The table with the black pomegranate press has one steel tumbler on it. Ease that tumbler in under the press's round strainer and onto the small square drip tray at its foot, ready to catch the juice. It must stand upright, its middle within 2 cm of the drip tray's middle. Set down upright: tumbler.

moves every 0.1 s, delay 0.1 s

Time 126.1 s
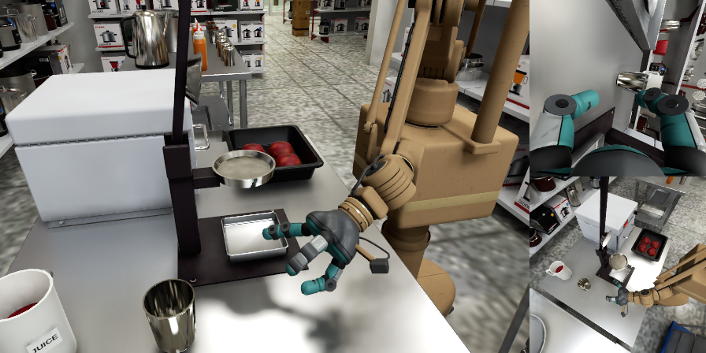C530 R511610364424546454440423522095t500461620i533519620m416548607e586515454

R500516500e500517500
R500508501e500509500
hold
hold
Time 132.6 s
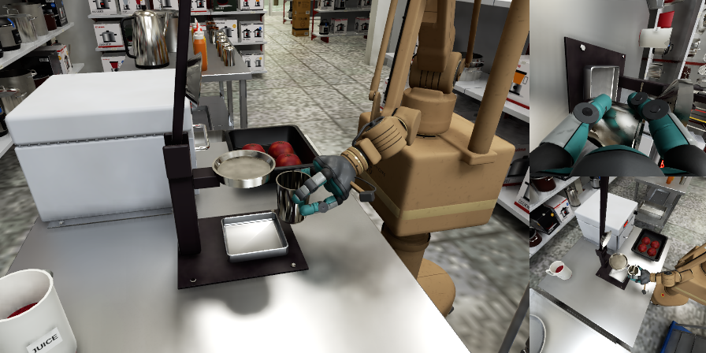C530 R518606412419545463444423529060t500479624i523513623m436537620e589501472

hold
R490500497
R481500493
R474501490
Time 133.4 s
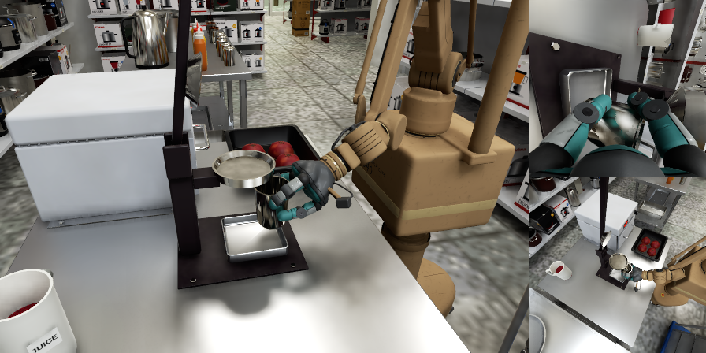C530 R504607407419545463444423530060t500479624i523513623m436537620e583505472

R478512493
R485512495
R492509497
R497507499
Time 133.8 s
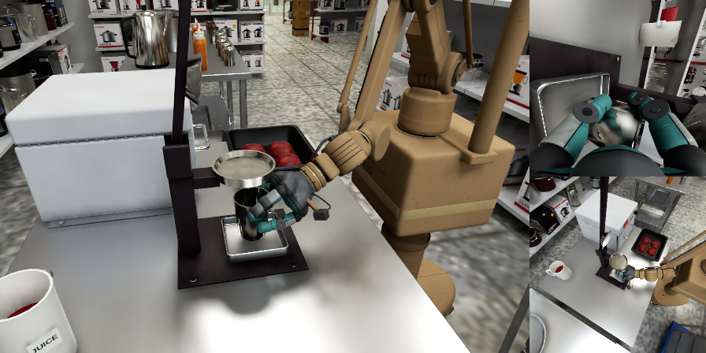C530 R495612404419546463443423529060t500479624i523513623m436537620e578511470

R498507500
hold
R500501500
hold
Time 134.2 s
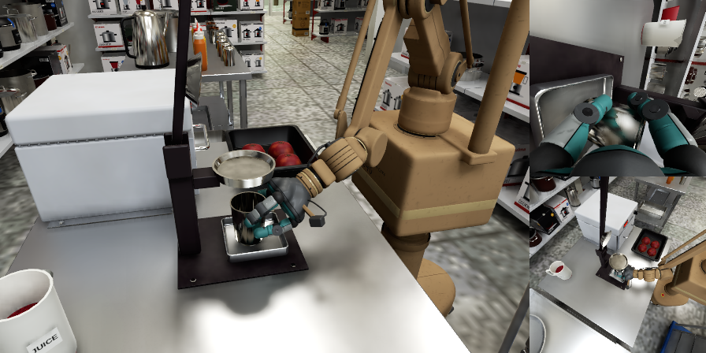C530 R494615404419546463443423529059t500480623i522513623m435537620e576513468

hold
Rt500496501i503502500m501499501
R500500500m494503497
Rt500496500
Rt500496500i503502500m494503497
Rt500496500i503502500m494503497
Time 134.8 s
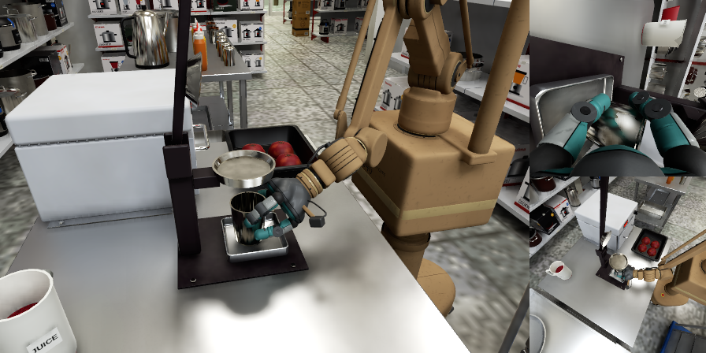C530 R494615403419546463443423529067t500476624i525514623m431540618e576513468

Rt500495500m494503497
Rt500495500i503502500m494503496
Rt500495500m494503496
Rt500495500i503502500m494503496
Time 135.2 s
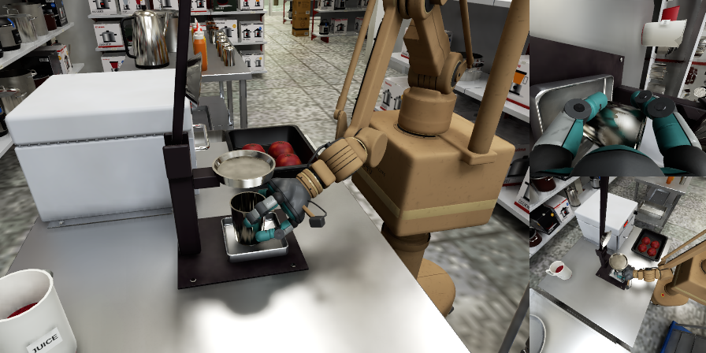C530 R494615403419546463443423529076t500472624i527516623m426543615e576513468

Rt500496500m494503496
Rt500496499i503502500m495503496
Rt500496499m495503496
R501499501t500496499i503502500
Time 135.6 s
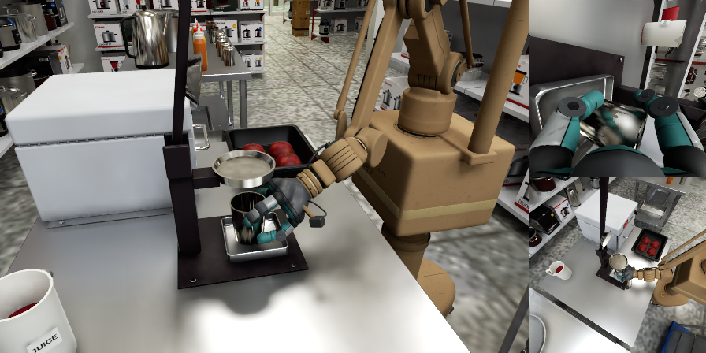C530 R494615403419546463443423529086t500467623i530517623m420546611e576513468

R508498502t500496499
R517496504t500498499i503502500
R524493507t500500498
R528491510t500502497i503502499
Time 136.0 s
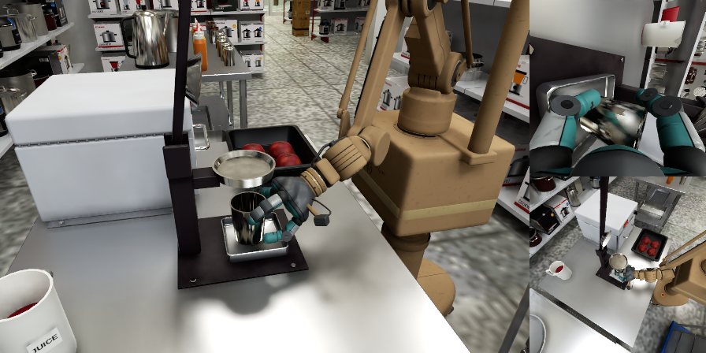C530 R497614404419546463443423529093t500463622i532519623m417548608e578512468

R535486514t500502498
R540481517
R539476517i500500499
R533475515i499499499
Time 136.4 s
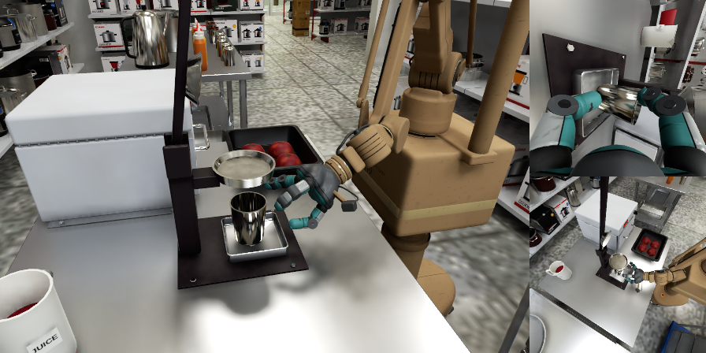C530 R512609410419546463443423529094t500465620i535520622m417548608e586504471

R524478511
R515483507i498499499
R507490503500500501500
hold
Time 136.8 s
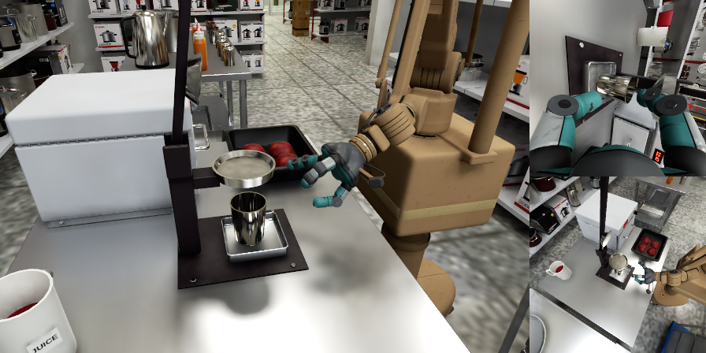C530 R523599415419546463443423529093t500465620i534519621m417548608e595494479

Ri499499499
hold
hold
hold
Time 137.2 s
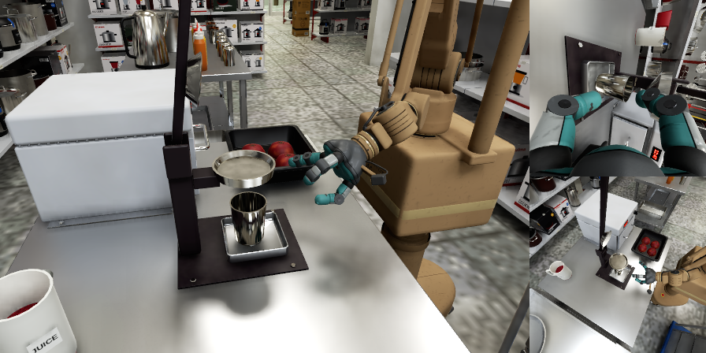C530 R523599415419545463444423529092t500465620i532519620m417548608e595494478

hold
hold
hold
hold
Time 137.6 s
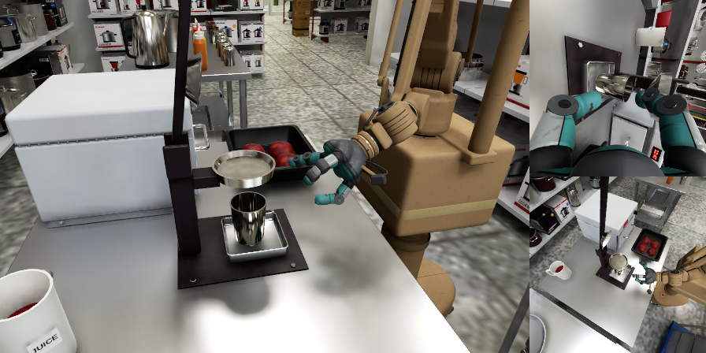C530 R523599415419545463444423529092t500465620i532518620m417548608e595494478

hold
hold
hold
hold
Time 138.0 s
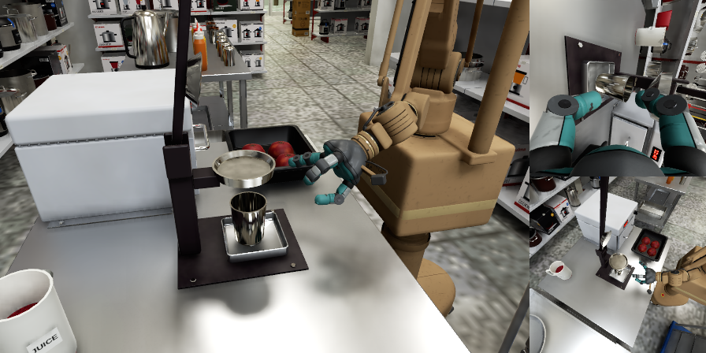C530 R523599415419545463444423529092t500465620i532518620m417548608e595494478

done
